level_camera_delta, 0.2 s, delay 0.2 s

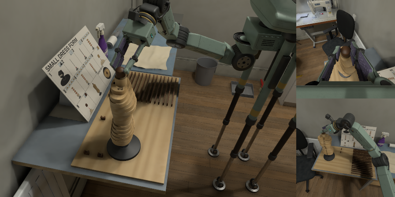R -61 366 570, -40 55 -74, -88 1 48, 29. Base. Camera 756, 3 65 76, 100 -4 0

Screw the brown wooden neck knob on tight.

R502502496501565499497 B500500500
